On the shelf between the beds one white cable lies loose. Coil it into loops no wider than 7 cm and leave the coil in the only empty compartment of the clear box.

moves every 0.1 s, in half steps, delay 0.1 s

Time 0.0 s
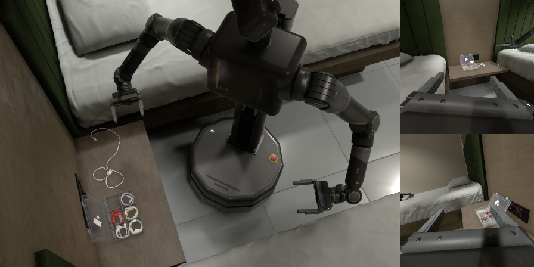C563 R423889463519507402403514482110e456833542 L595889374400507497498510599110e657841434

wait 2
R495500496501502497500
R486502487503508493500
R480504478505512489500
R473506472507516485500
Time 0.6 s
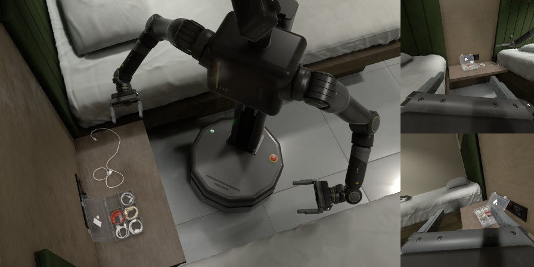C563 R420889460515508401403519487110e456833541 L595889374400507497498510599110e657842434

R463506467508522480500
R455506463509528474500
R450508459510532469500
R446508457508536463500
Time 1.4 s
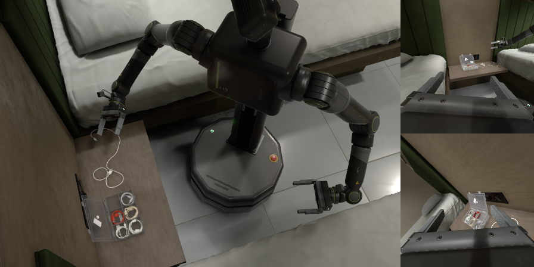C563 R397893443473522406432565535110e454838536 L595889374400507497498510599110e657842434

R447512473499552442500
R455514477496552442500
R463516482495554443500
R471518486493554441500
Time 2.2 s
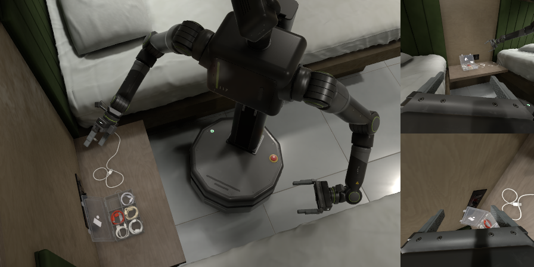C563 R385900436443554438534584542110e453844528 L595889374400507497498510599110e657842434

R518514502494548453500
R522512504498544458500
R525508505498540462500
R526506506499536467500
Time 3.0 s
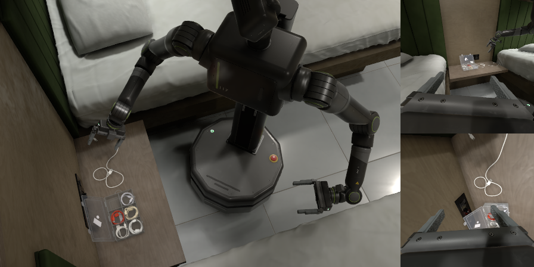C563 R394904437453582467587550501110e451847520 L595889374400507497498510599110e657842434

R509500503500510493500
R504500502499504496500
hold
R501498502
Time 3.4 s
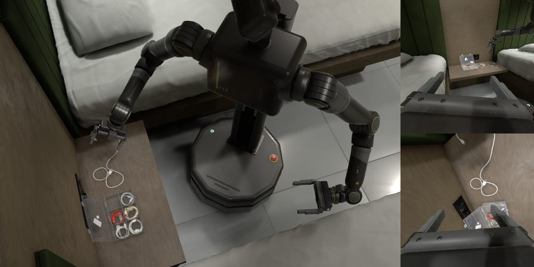C563 R396904437456584470589545495110e451848519 L595889374400507497498510599110e657842434

R501498502
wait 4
R501498502
hold
hold
R491528501502512489460 L501474502
R480560499503524476460 L501450502
R477588491503536462460 L501442502
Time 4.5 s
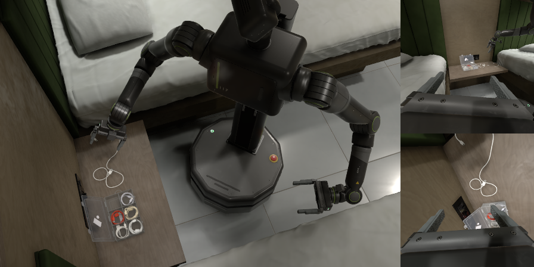C563 R395909437459587473591540490110e450850514 L595885374400507497498510599110e660838435

R481600484501546453500 L501446502
R495588479503544454500 L500466500
R507568478502538460460
R511542485501526473460 L501498502
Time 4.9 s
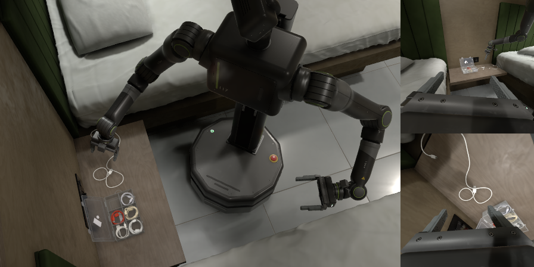C563 R392929433483597484592509461082e444853494 L595876374400508497498510599110e665832435

R509518492500514486460
R503506498501504494461
R501500502
hold
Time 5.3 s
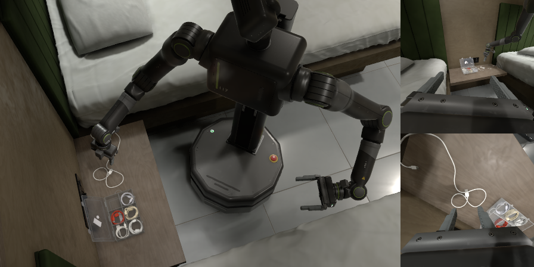C563 R393933431492599485588500453042e443853490 L595876374400507497498510599110e665832435

R500498500498500501500
hold
hold
hold
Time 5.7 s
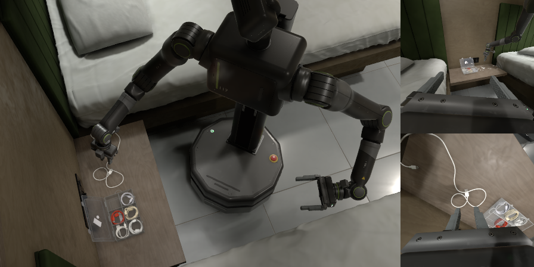C563 R393933431492598485588500453031e443853491 L595876374400507497498510599110e665833435

hold
hold
L501498504
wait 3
R501504502 L500504500
R501516502e499518498 L500518500e499518498
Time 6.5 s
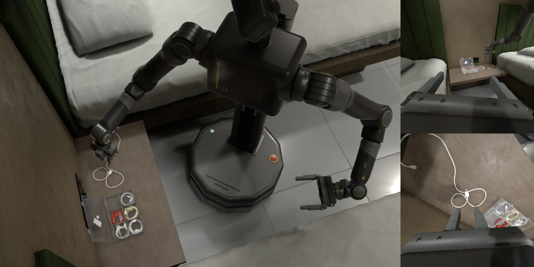C563 R393933431492598485588500453031e443853491 L595877374400507497498510599110e665833435

R501534502e499536498 L501534502e500536500
R500544500e501544497 L501544502e499546498
R500548500e501544494 L501548502e494548499
R500546500e501542494 L501546502e496546498
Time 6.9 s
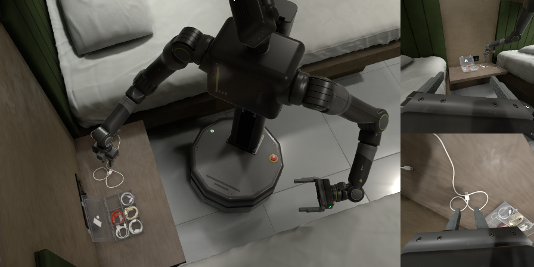C563 R393942431492598485588500453031e443861490 L595886374400507497498510599110e664842435

R501536502e500540500 L501536502e502538499
R501520502e497532507 L501520502e509526499
hold
hold
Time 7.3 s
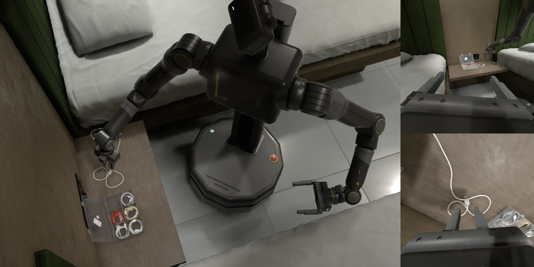C563 R393948431492598485588500453031e443868491 L595891374400507497498510599110e665847435

hold
hold
hold
R499514496500498500500
R499530488500494500500
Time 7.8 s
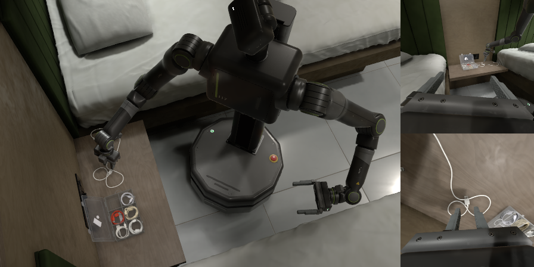C563 R393948431492598485588500453031e443868491 L595891374400507497498510599110e665847435

R500540486500492500500
R498542487500492500500
R499538491
R499530496500498500500
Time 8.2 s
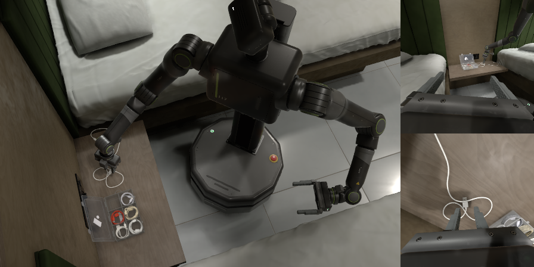C563 R393957428493599484591500458031e443869480 L595891374400507497498510599110e665847435

R502524499
R502522499
R503518498
R506512498
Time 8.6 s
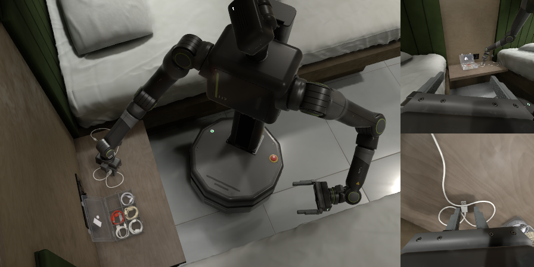C563 R393963427493599484591500458031e443868475 L595891374400507497498510599110e665847435

R507506500
L498500501
hold
hold
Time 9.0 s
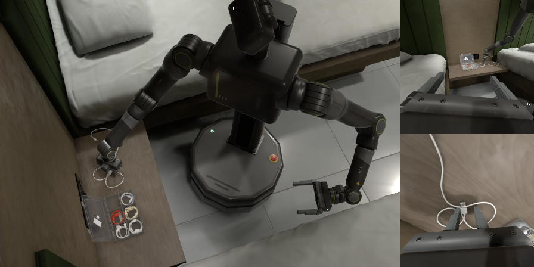C563 R393963427492598485591501458032e444869475 L595891374400507497498510599110e665847435

R506504501499500498469
R506502501
hold
hold
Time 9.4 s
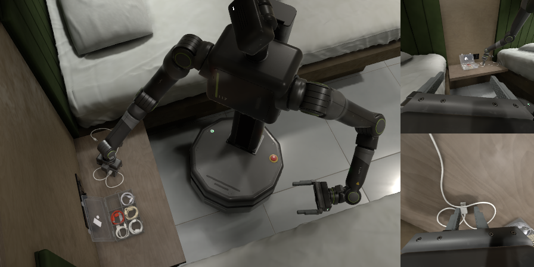C563 R393963427492598485591501458031e444869476 L595891374400507497498510599110e665848435

hold
hold
hold
hold
R499472496493504500500
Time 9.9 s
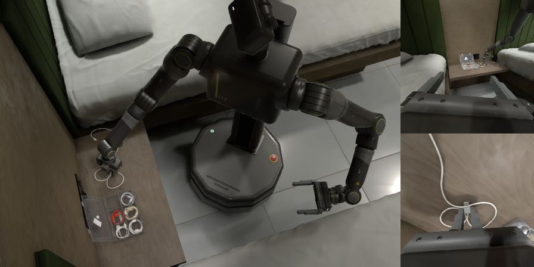C563 R393963427492598485591501459014e444869476 L595891374400507497498510599110e665847435

R496438491485506503500
R503408493478502508500
R516394499474498508500
R536398507465486505500
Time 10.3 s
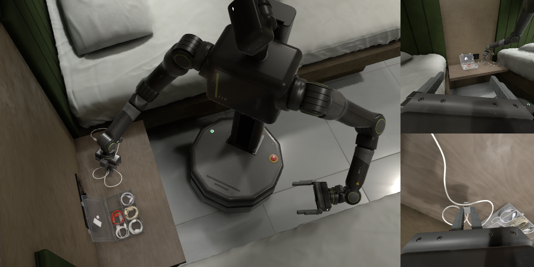C563 R394945426487595471590499457014e446869494 L595891374400507497498510599110e665847435

R556410510454472500500
R556410503445468504500
R543400488434474509500
R531388478434482517500
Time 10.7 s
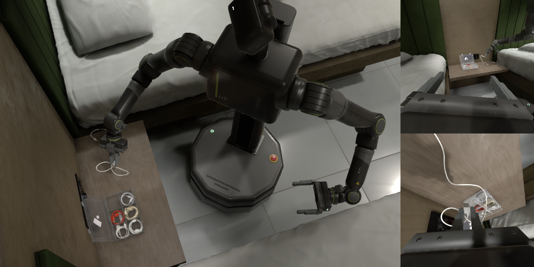C563 R404928426492579440597491476014e447863514 L595891374400507497498510599110e665847435

R525376473440490522500
R533374467452490519500
R545380464467486508500
R553390464478480496500
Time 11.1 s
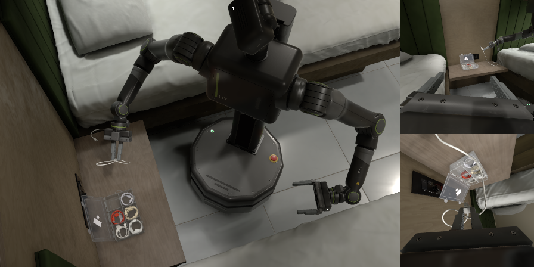C563 R412899419493547412599496490014e448854530 L595891374400507497498510599110e665848435

R555398464484476487500
R558402465491474480500
R559404466496472473500
R559406469502472472500
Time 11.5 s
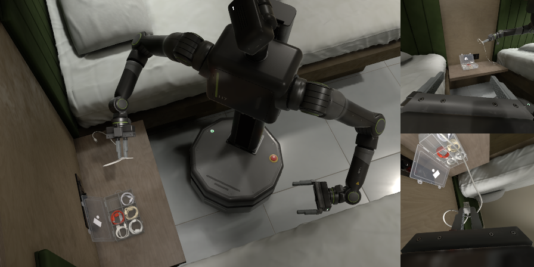C563 R425878411516540410598481509014e438845529 L595891374400507497498510599110e665848435

R559404469508472470500
R559404469516474470500
R557404470526476470500
R555404474537482472500
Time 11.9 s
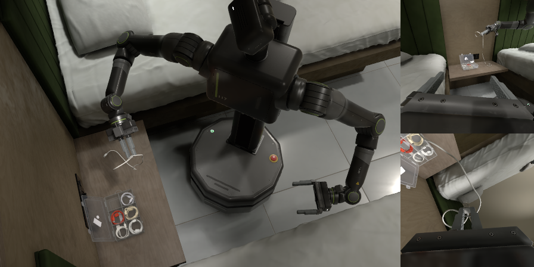C563 R436860405539542418589461522014e427838523 L595891374400507497498510599110e665848435

R551402479548490474500
R545400481553506478500
R541400482554522480500
R539398483553534478500
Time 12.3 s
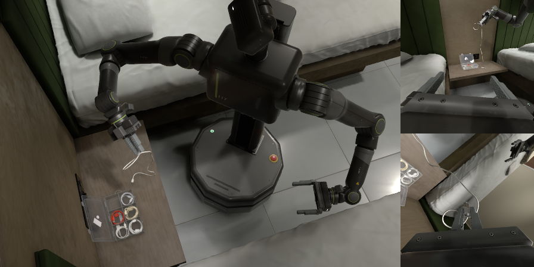C563 R447835399549563439579438500014e412830499 L595891374400507497498510599110e665848435

R536390482545546474500
R535384481537556469500
R537382479532558461500
R538380478527556455500
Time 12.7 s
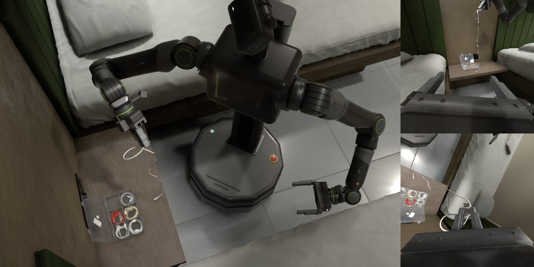C563 R454814396542570442559431458014e407825479 L595891374400507497498510599110e665847435

R538380478524550450500
R538380478522542448500
R540380480521534446500
R541382482523528445500
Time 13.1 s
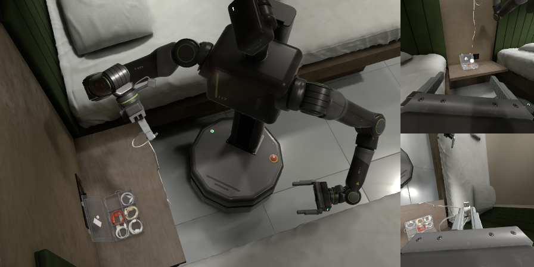C563 R463785390548564440507429430014e407810450 L595891374400507497498510599110e665847435

R539384483526522446500
R537388484528516449500
R538390488529510451500
R536400492528506456500
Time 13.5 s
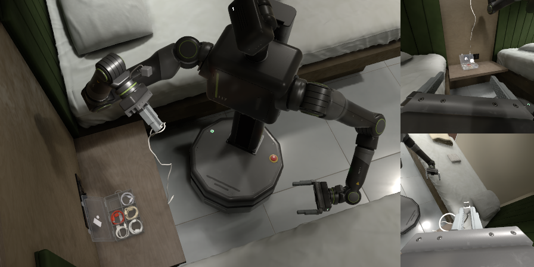C563 R471763386562556444476446419014e412800436 L595891374400507497498510599110e665847435

R534418493527504465500
R531442496520502476500
R527470496509500489500
R523492499
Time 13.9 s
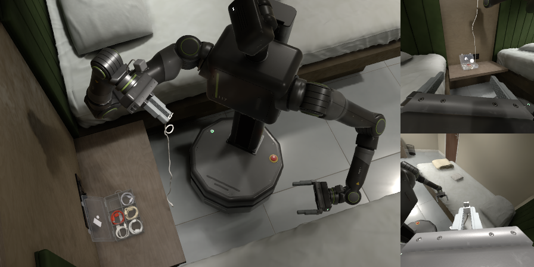C563 R478747384573550452464468412014e419789424 L595891374400507497498510599110e665847435

R519500499499500498500
R514500500
R511500502
R508500504
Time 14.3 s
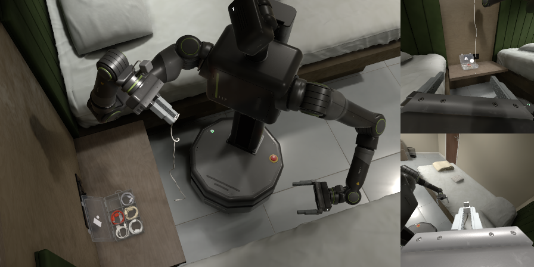C563 R482747383573549452464469412014e422789420 L595891374400507497498510599110e665847435

hold
R499498503
hold
hold
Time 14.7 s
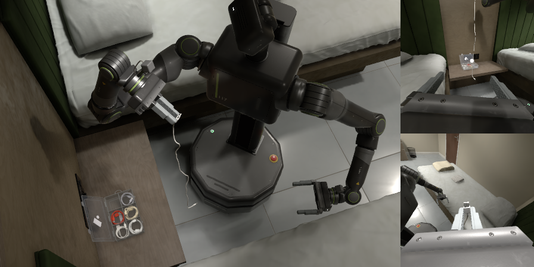C563 R483747383573549452464468412014e422789420 L595891374400507497498510599110e665847435

hold
hold
R497498507
hold
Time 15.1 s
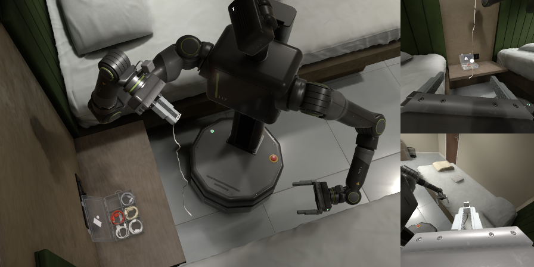C563 R483747383573549452464468412014e422789420 L595891374400507497498510599110e665847435

hold
hold
R499500503
hold
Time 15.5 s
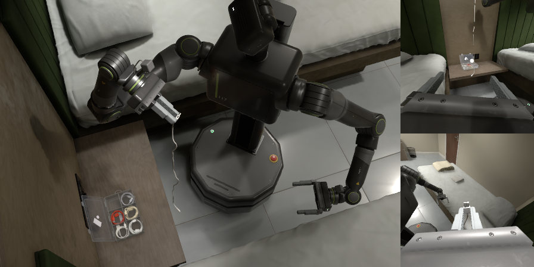C563 R483747384573549452464468412014e422789420 L595891374400507497498510599110e665847435

hold
hold
hold
hold
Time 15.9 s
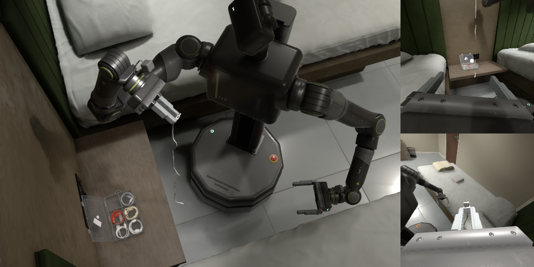C563 R483747384573549452464468412014e422789420 L595891374400507497498510599110e665847435

hold
hold
hold
hold
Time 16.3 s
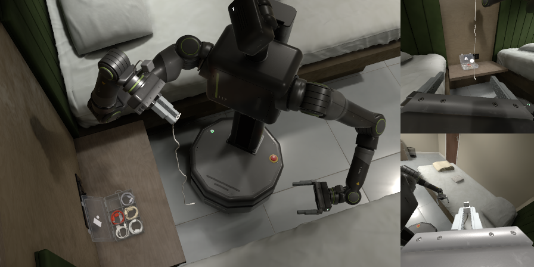C563 R483747384573549452464468412014e422789420 L595891374400507497498510599110e665847435

hold
hold
hold
hold
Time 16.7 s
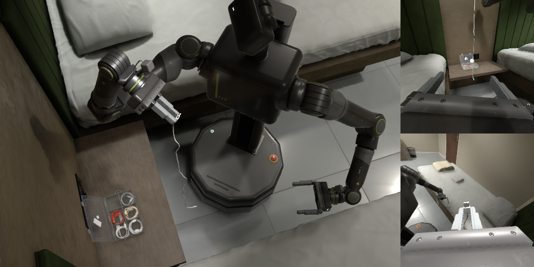C563 R483747384573549452464468412014e422789420 L595891374400507497498510599110e665847435

hold
hold
hold
hold
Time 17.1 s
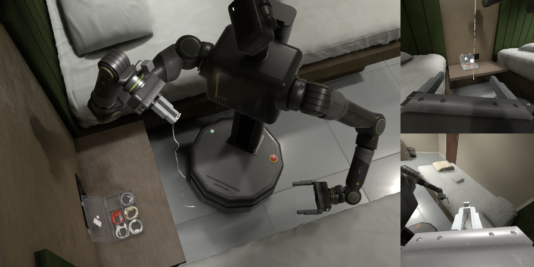C563 R483747384573549452464468412014e422789420 L595891374400507497498510599110e665847435

hold
hold
hold
hold
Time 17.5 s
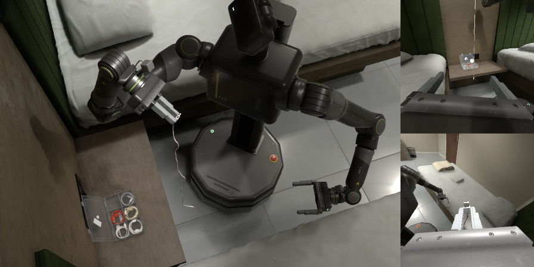C563 R483747384573549452464468412014e422789420 L595891374400507497498510599110e665847435

hold
hold
hold
hold
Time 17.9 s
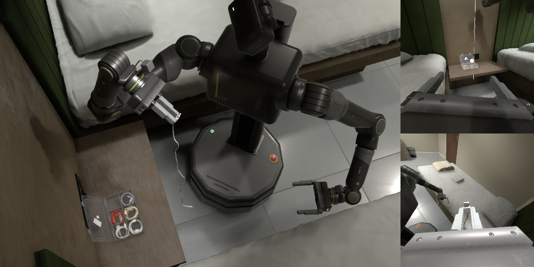C563 R483747384573549452464468412014e422789420 L595891374400507497498510599110e665847435

hold
hold
hold
hold
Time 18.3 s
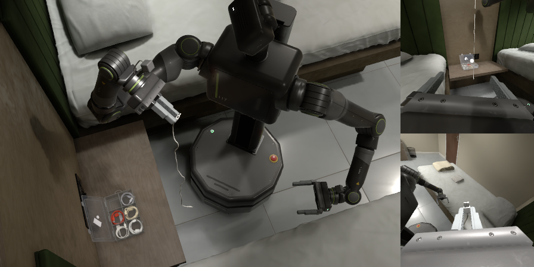C563 R483747384573549452464468412014e422789420 L595891374400507497498510599110e665847435

hold
hold
hold
hold
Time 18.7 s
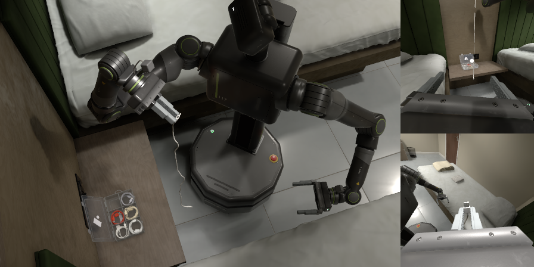C563 R483747384573549452464468412014e422789420 L595891374400507497498510599110e665847435

hold
hold
hold
R524478489492498491500 L499498503500500500460
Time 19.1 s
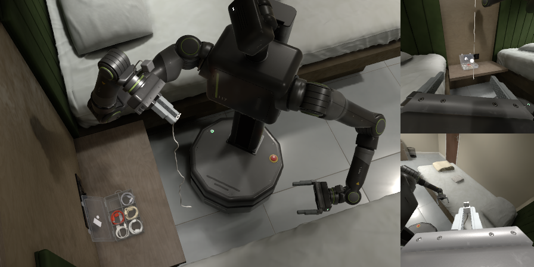C563 R483747384573549452464468412014e422789420 L595891374400507497498510599110e665847435

R551454472483496483500 L499498503500500500460
R576432462476492475500 L501498502500500500460
R588416461469490473500
R588408469461488471500
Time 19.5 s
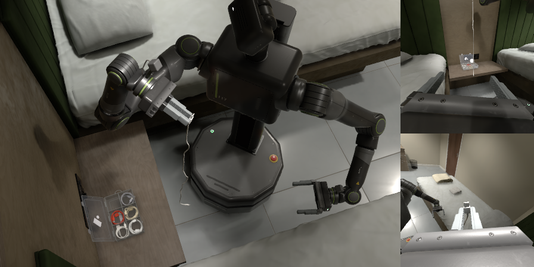C563 R495736377581531451463462415014e429788413 L595891374400507497498510599102e665847435

R581402476455488473500 L498500501500500500460
R567396485449490475500 L498498501500500500460
R558392492440494476500 L499498503500500500473
R545388495428502480500
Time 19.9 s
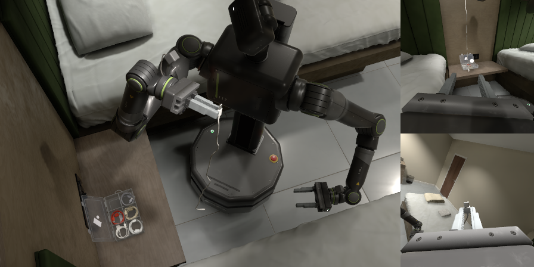C563 R512714371588498453461441430014e443786402 L595891374400507497498510600044e665847435

R534388496420510482500
R525398497416518490500
R520412498414526499500
R517428500416534505500
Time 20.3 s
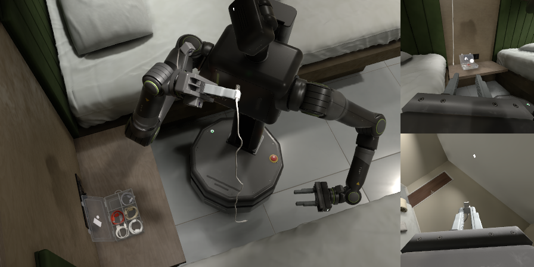C563 R520692369583463458451416478014e454782396 L595891374400507497498509600039e665847435

R514442503418540511500
R509456503421544516500
R507466503424548521500
R505478504428550526500
